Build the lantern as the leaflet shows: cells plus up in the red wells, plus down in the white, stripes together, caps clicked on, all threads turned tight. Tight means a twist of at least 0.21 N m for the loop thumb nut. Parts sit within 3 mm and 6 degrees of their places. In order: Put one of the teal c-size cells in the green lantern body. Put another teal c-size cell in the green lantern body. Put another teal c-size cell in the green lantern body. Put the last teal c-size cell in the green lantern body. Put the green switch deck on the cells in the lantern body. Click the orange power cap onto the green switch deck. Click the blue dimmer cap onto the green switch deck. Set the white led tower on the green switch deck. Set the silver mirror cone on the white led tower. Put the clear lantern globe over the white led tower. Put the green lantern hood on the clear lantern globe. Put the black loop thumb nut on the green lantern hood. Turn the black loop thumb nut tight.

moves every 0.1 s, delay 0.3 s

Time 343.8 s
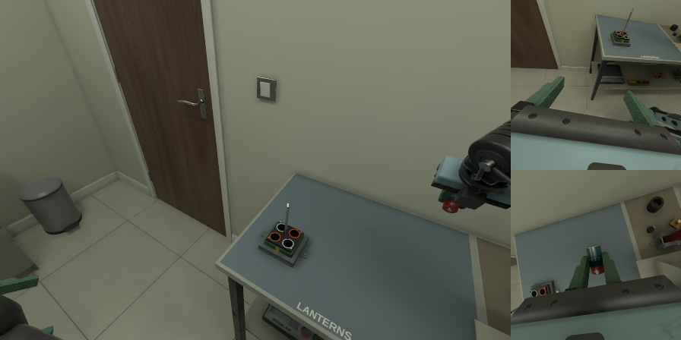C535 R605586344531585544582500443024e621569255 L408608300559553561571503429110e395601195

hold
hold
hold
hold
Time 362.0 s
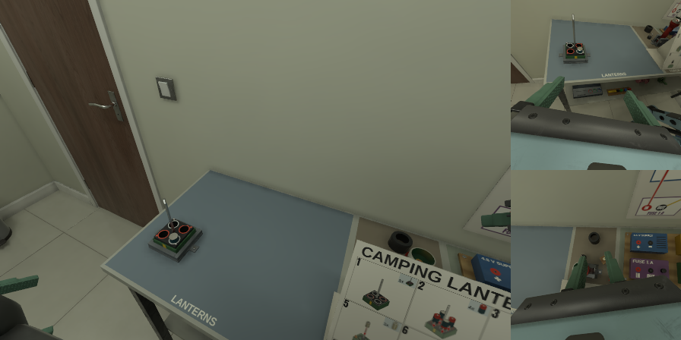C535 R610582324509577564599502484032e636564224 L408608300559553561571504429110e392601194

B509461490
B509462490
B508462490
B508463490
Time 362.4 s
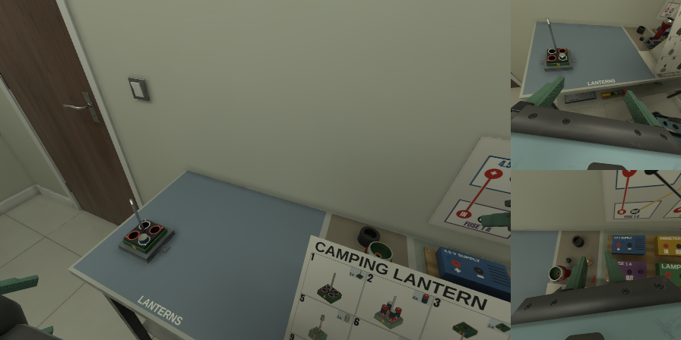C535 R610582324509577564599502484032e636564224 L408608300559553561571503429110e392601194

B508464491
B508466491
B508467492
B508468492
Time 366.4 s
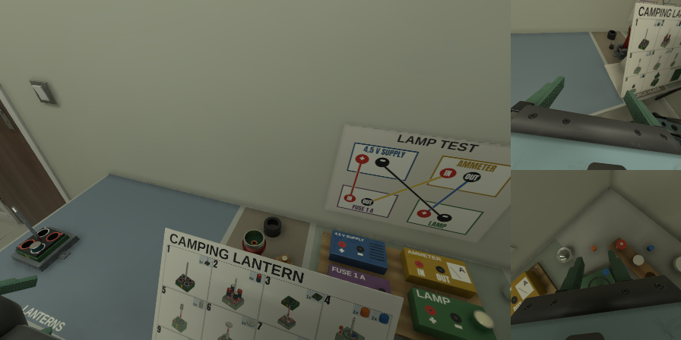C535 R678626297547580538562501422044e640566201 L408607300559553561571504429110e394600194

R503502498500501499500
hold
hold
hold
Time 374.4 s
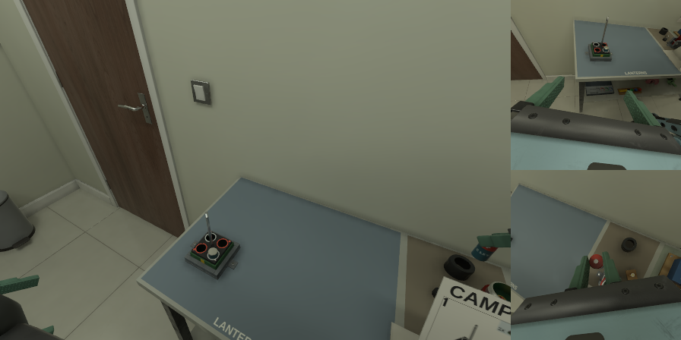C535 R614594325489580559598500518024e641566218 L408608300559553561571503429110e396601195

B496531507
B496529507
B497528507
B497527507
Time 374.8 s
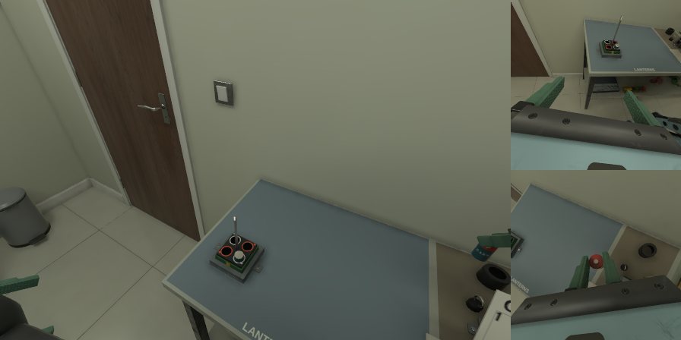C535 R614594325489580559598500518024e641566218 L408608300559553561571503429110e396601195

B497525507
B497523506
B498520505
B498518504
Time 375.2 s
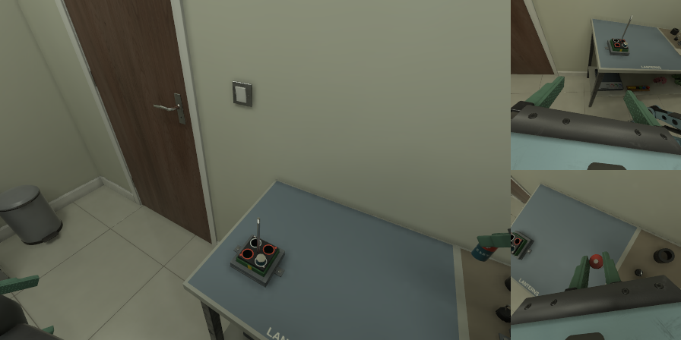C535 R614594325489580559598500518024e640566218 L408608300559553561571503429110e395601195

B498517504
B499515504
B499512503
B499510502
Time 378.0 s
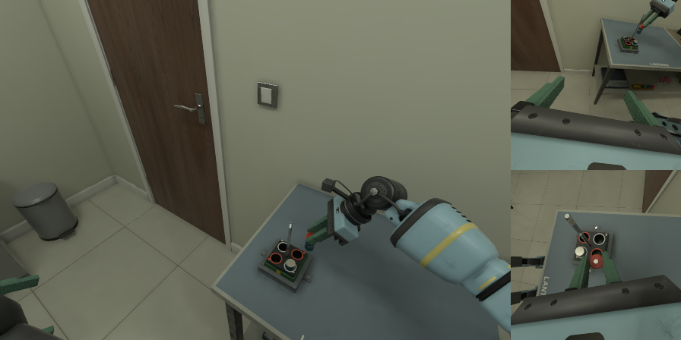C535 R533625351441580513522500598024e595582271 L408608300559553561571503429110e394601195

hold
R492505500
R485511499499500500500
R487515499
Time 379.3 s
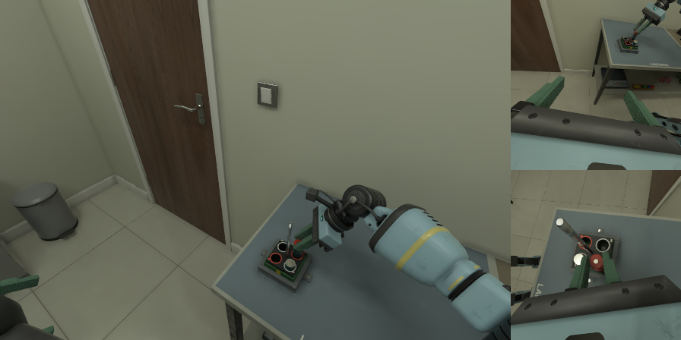C535 R527633351441580511519500598024e587584273 L408608300559553561571504429110e394601195

R500505500
R500505500
R500506500
R500504500
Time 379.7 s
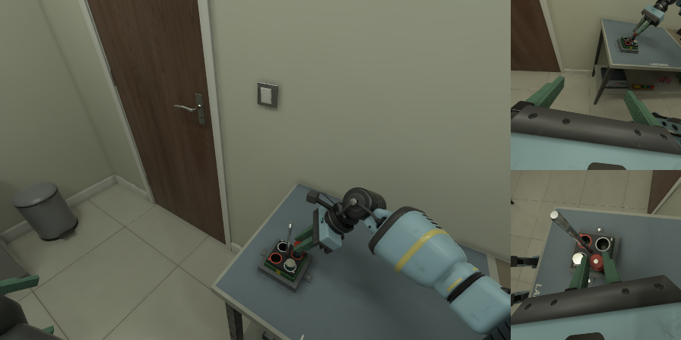C535 R527635351441580511519501598024e587585273 L408608300559553561571504429110e394601195

hold
hold
R500508500
R500515500
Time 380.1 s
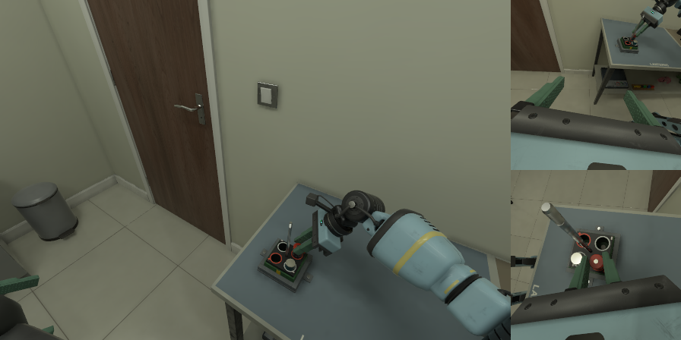C535 R527637351441580511519500598024e586586273 L408608300559553561571504429110e394601195

R500515500
R500510500501500500510
R500505500500500500508
hold
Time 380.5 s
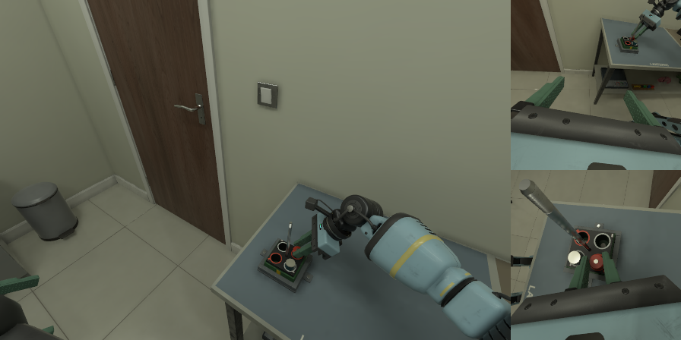C535 R527641351441580511519501598024e585587273 L408608300559553561571504429110e394601195

hold
R500500500
hold
hold
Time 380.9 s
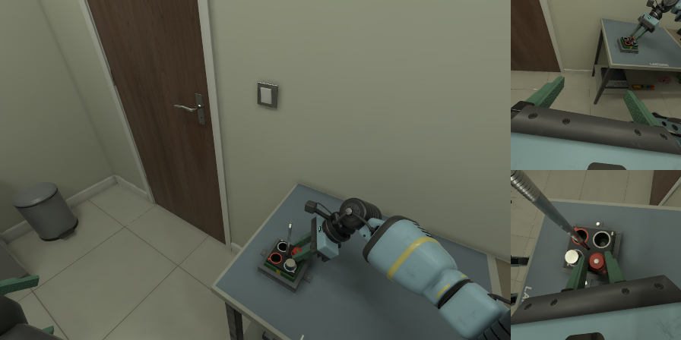C535 R527643352441580511519501598032e583588273 L408608300559553561571504429110e394601195

R505488499
R512475498501501500500
R527468496501505500500
R542468493501510501500
R551468492502516502500
R553470492503519502500
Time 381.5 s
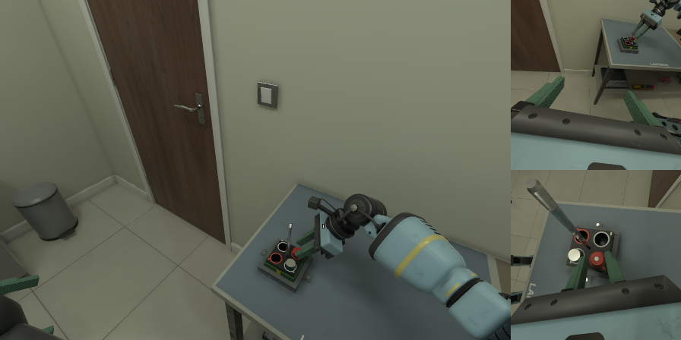C535 R530637351441580512520500598032e588586272 L408608300559553561571503429110e394601195

R554471492503521501500
R554471492503521501500
R554471492503521501500
R554471492502521502500
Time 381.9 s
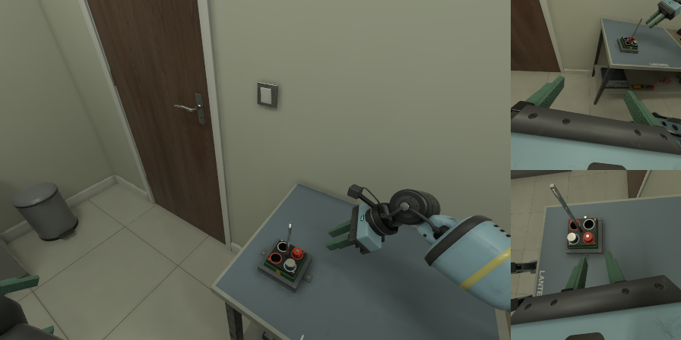C535 R550624348444578527541497591032e608584260 L408608300559553561571504429110e394601195

R555471491502521502500
R555471491503521501500
R554471491503520501500
R550473492503518501500
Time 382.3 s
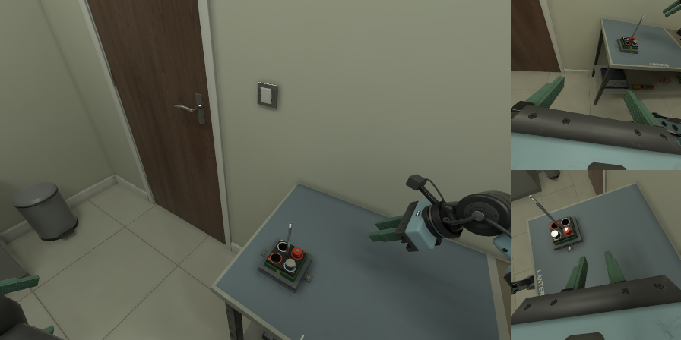C535 R574610344455576547568495573032e624579246 L408608300559553561571504429110e394601195

R539480494502514501500
R525487496501510501500
R512494498
R504498500
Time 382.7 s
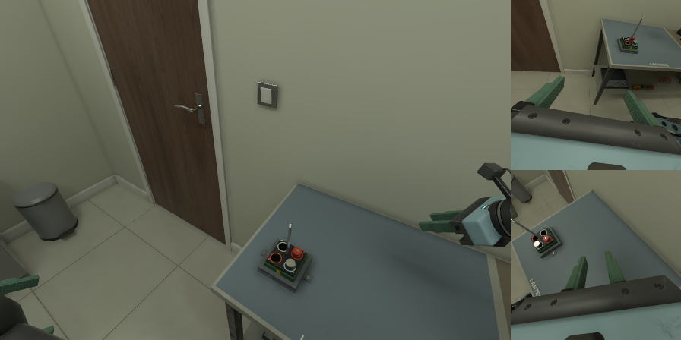C535 R598598341470573562587494549032e633573233 L408608301559553561571504429110e394601195

R501500500500501499500
hold
R499500500500500500500
hold
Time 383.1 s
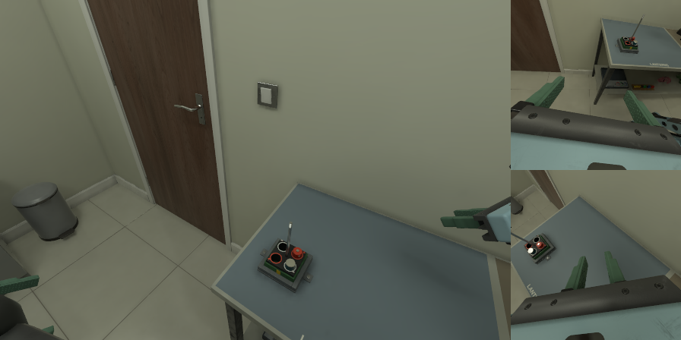C535 R605595339475572565591495541032e635571229 L408608300559553561571504429110e394601195

B500499499
B501496498
B502493496
B503491495
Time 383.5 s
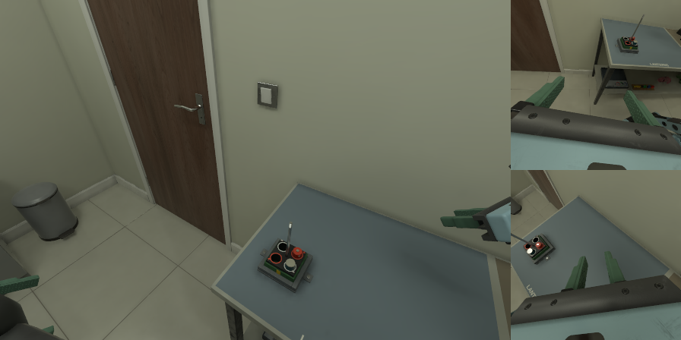C535 R605594339476572565591494540032e635571229 L408608300559553561571504429110e394601195

B503489493
B503486492
B504483490
B505480489
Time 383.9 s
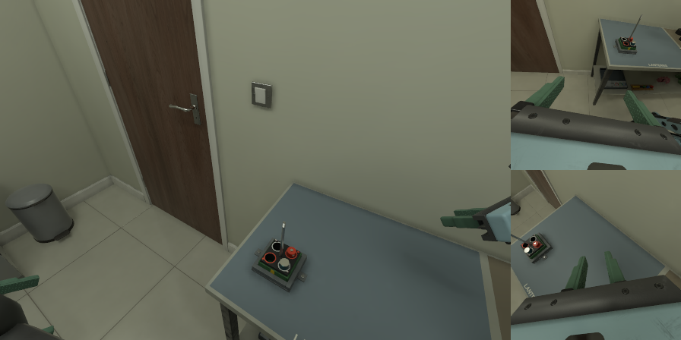C535 R605594339476572565591494540032e634571230 L408608300559553561571504429110e393601195

B506478487
B506477486
B507475485
B507472484
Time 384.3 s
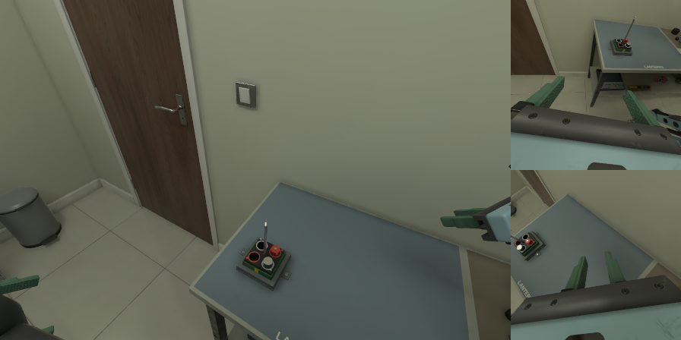C535 R605594339476572565591494540032e633571230 L408608301559553561570503429110e393601194

B507470482
B508468481
B509467481
B509466480
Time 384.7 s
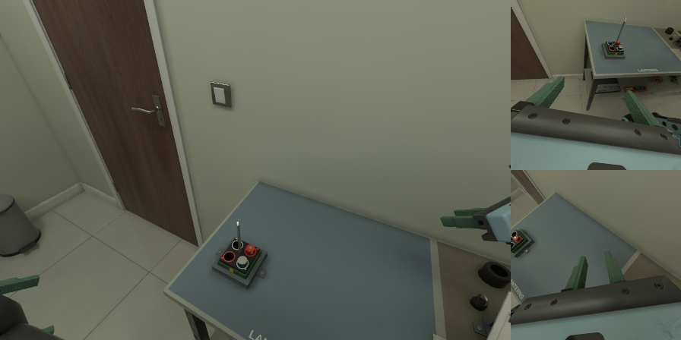C535 R605594339476572565591494540032e633571230 L408608300559553561570503429110e393601194

B509465479
B509463479
B509462478
B509461477
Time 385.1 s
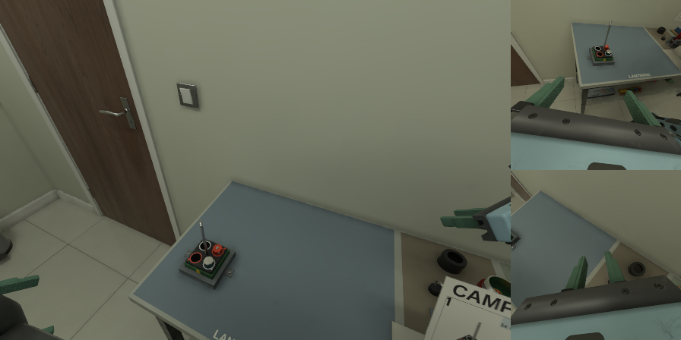C535 R605594339476572565591494540032e633571231 L408608300559553561571503429110e392601194

B510461477
R500500500 B510461477
B510461477
B510461477
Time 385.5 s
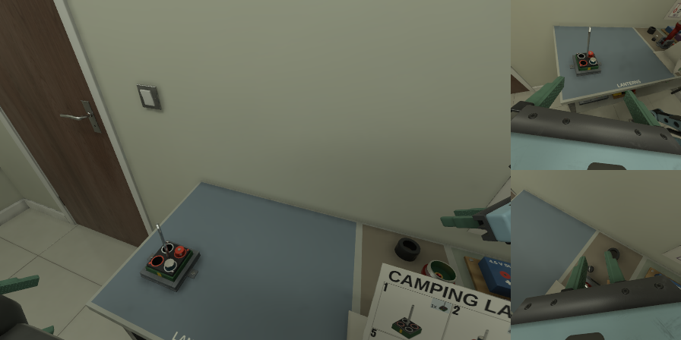C535 R605594339476572565591494540032e632571231 L408608300559553561571503429110e392601194

B510461477
B509461477
B509461477
B509462478
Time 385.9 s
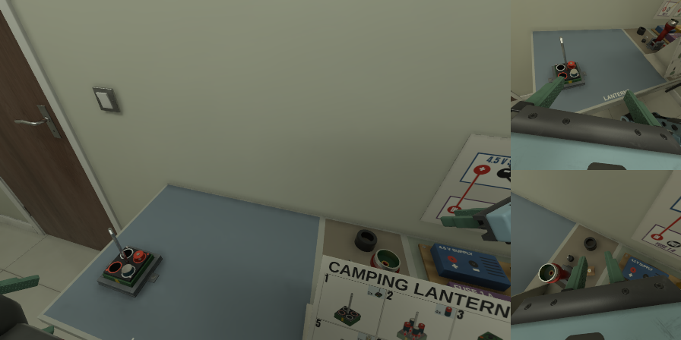C535 R605594339476572565591494540032e632571231 L408608300559553561571504429110e392601194

B510463479
B509464479
B509465479
B508467480
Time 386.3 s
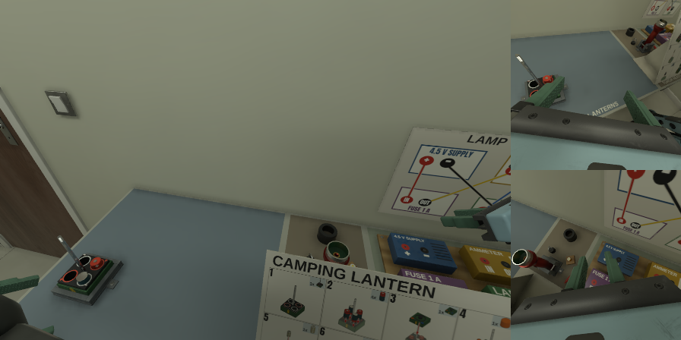C535 R605594339476572565591494540032e632571231 L408608301559553561571504429110e392601194

B508468482
B508470483
B507472483
B507474484
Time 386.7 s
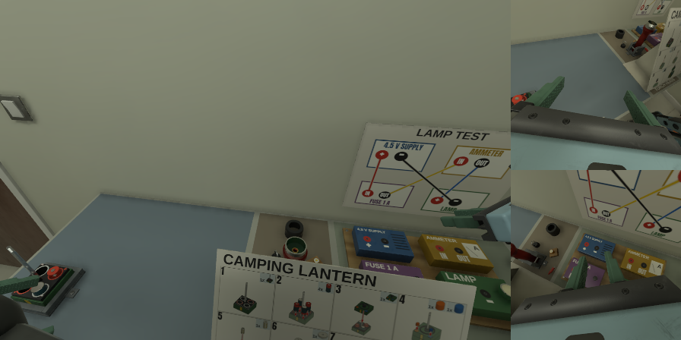C535 R605595339476572565591494540032e633571231 L408608300559553561571504429110e392601194

B506476486
B506478487
B505480488
B504482490
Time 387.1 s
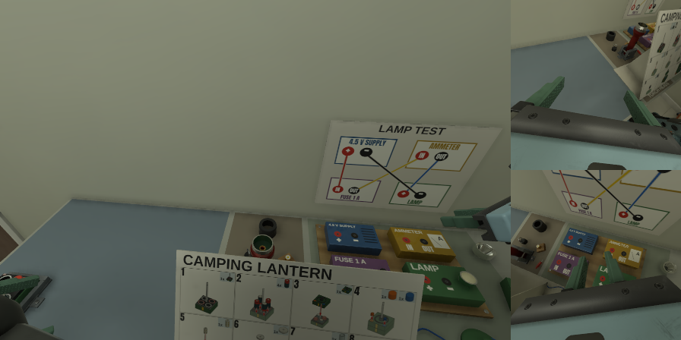C535 R605594339476572565591494540032e633571230 L408608301559553561571504429110e393601194

B504485492
B504488493
B503490494
B502493495
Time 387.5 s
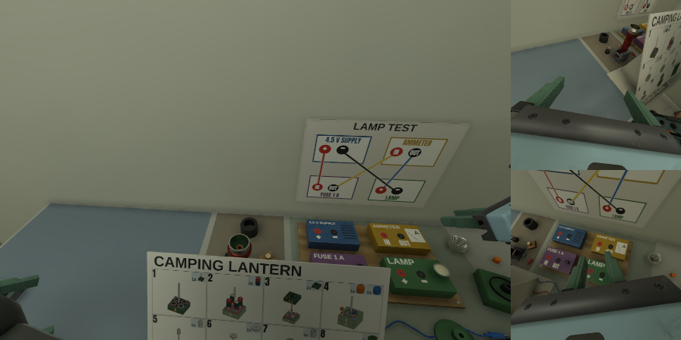C535 R605595339476572565591494540032e634571230 L408608300559553561571504429110e393601195

B501495497
hold
hold
hold
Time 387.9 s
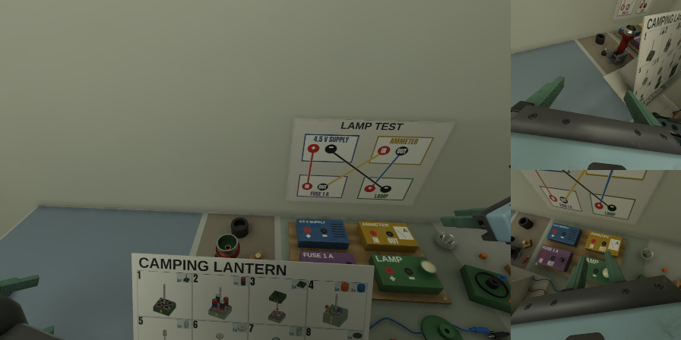C535 R605595339476572565591494540032e634571230 L408608300559553561571504429110e393601195

hold
hold
R513506498501505500512
R526514496501510500500
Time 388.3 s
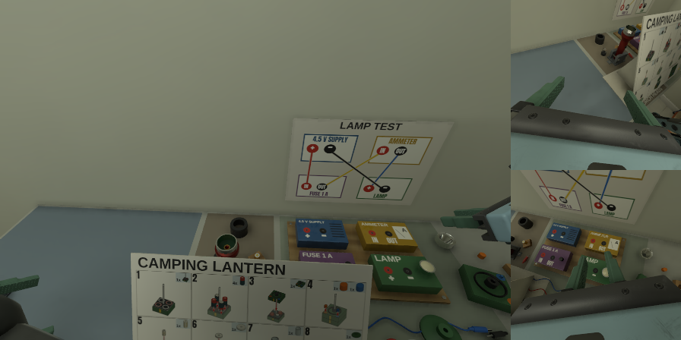C535 R605594339476572565591494540032e635571229 L408608300559553561571503429110e394601195

R540521494502515501500
R550525493503519501500
R555528491503521501500
R555528491503521501500
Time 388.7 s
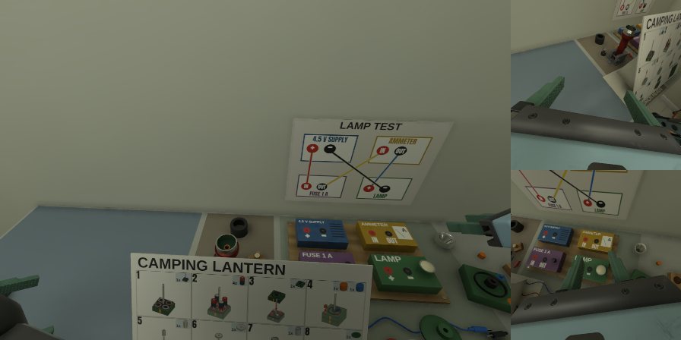C535 R612598338482571568595494531044e636572227 L408608300559553561571504429110e394601195

R555528491503521501500
R556529490503521501500
R556529490503522500500
R555528490503522500500
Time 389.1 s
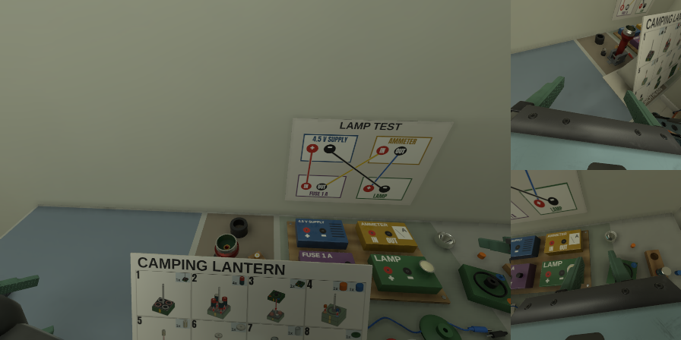C535 R636611335503568574600496499044e637574218 L408608300559553561571504429110e394601195

R553527490503521501500
R549526490503519501500
R537520493502515500500e495508507
R524513495501510500500
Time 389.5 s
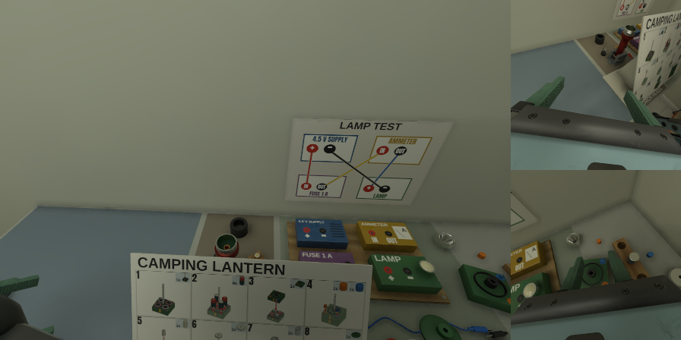C535 R661623331526565572594498467044e636578215 L408608300559553561571504429110e394601195

R512505498501505500500
hold
hold
R500500500
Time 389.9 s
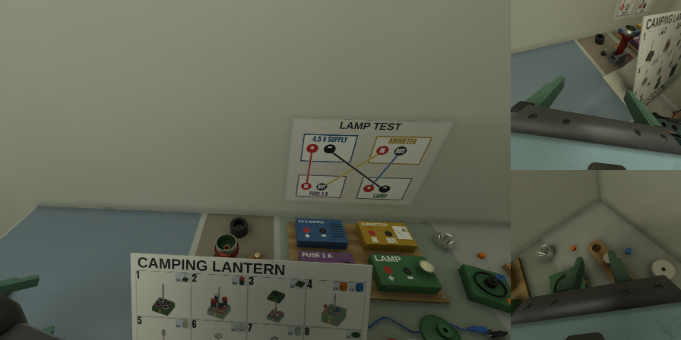C535 R675631328539563567586500449044e634582218 L408608301559553561571504429110e394601195

R502502500
R508508501
R514515502500501499500
R514519502
R511521502500501500500
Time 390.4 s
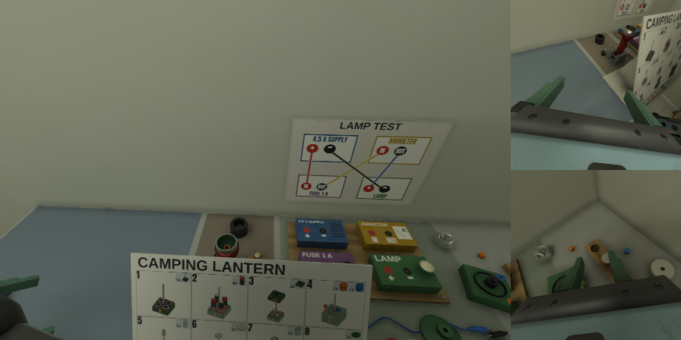C535 R676632328539563567586500449044e633583218 L408608301559553561571504429110e394601195

R508518502
R504515502
R501509501
hold
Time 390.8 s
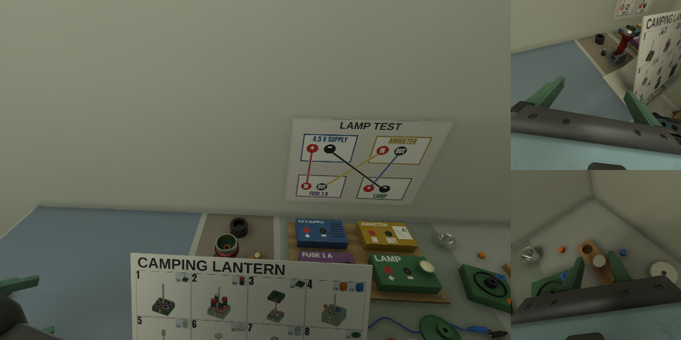C535 R682639329541563566585500448044e631585223 L408608301559553561571504429110e394601195

hold
R500500500500500500471
hold
hold
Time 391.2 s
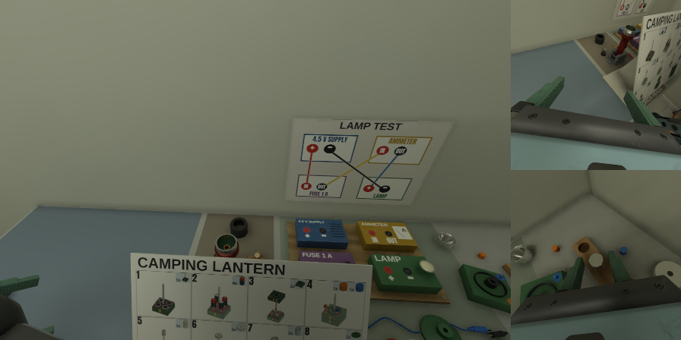C535 R683644329541563566585500448044e629587225 L408608301559553561571504429110e394601195

hold
hold
hold
R500488500
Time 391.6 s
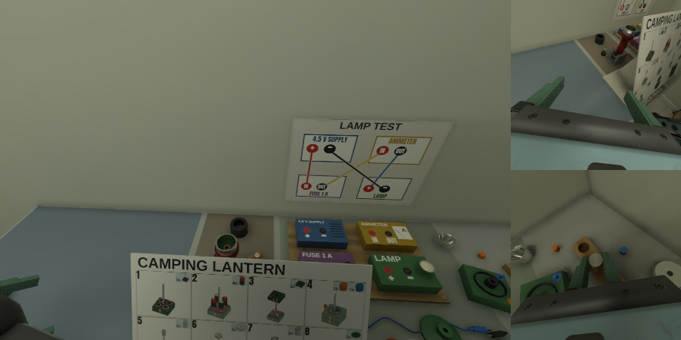C535 R683644329541563566585500448025e629587225 L408608301559553561571504429110e394601195

R498477500
R493473500500498500500
R483475500500496500500
R466474500500493500500
R451475500500489500500
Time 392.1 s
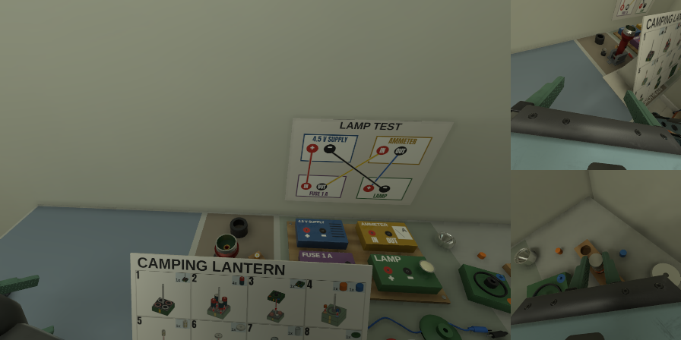C535 R682639329541563566585500448024e631585224 L408608301559553561571504429110e394601195

R444475499500488500500
R442474499500487501500e508486483
R442474499500487501500e507486488
R442474499500487500500e505489492
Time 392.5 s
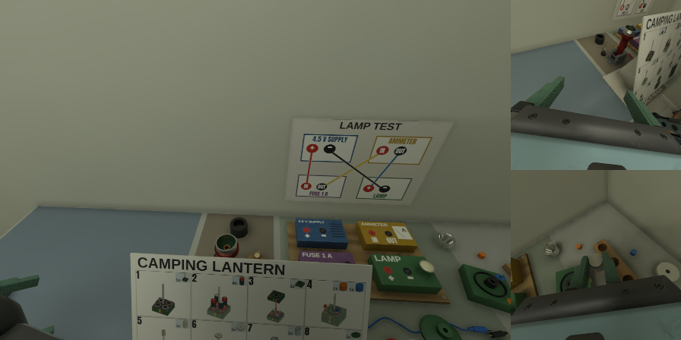C535 R668627329534563570590499457024e634581216 L408608301559553561571504429110e394601195

R441475499500487500500
R442474499500487501500
R442474499500487501500
R441473499500487500500
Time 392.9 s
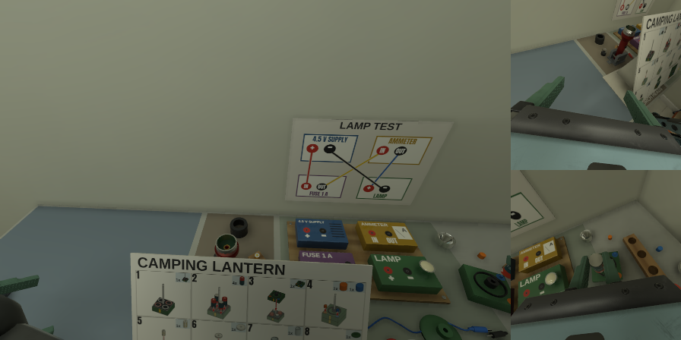C535 R643616328520563575597499475024e637576210 L408608300559553561571504429110e394601195

R441473499500487500500
R441474499500487501500e499498516
R442474499500487501500
R442474498500487500500
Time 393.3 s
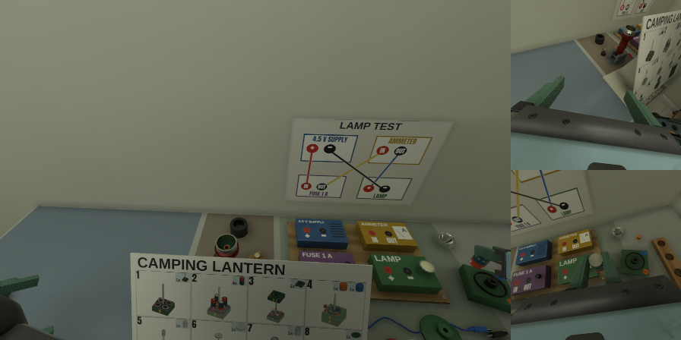C535 R617604327506563578600499494024e638575210 L408608300559553561571504429110e394601195

R442474498500488500500
R442474498499488500500
R442474497499487500500e489499535
R442474497500487501500e487496537
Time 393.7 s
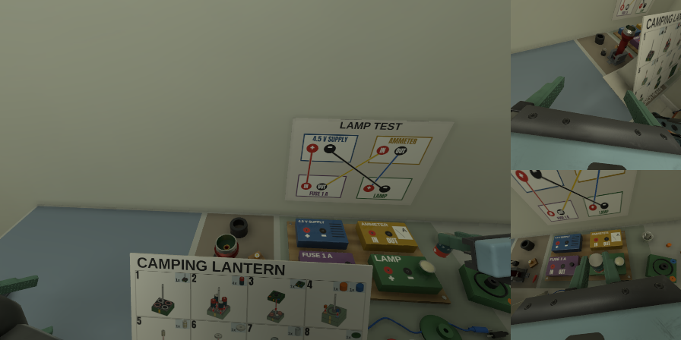C535 R592592326490563577599499513024e636575219 L408608300559553561571504429110e394600195

R442474498500487501500e484496540
R441475497500487500500e480496542
R441477497500488500500e477494542
R441482497500488501500
